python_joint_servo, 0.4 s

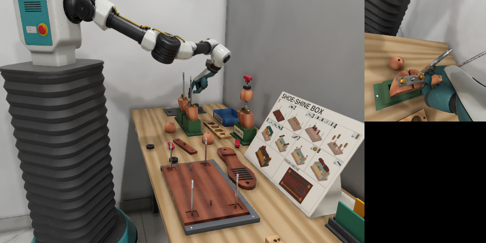R joints 9 61 72 91 -94 -95, 333 -546 180, -2 -8 -100, 17 98 -8, 0, tips 33 78 95, 28 108 122, 5 41 63, -10 38 59, -22 37 54. Torso joints 453. Base. Camera -1015 -950 536, 88 33 -33, 35 -94 -1
arm.servo_j([0.163, 1.066, 1.250, 1.596, -1.638, -1.657])
arm.gripper.move(0.000)
arm.move_thumb(0.033, 0.078, 0.095)
arm.move_index(0.028, 0.108, 0.122)
arm.move_middle(0.005, 0.041, 0.063)
arm.move_ring(-0.010, 0.038, 0.059)
arm.move_little(-0.022, 0.037, 0.054)
torso.move(0.453)
base.move(0.000, 0.000, 0.000)

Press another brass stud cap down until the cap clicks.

arm.servo_j([0.163, 1.065, 1.285, 1.570, -1.619, -1.601])
arm.move_index(0.028, 0.110, 0.121)
arm.move_middle(0.005, 0.040, 0.064)
arm.move_ring(-0.010, 0.037, 0.059)
arm.move_little(-0.022, 0.038, 0.055)
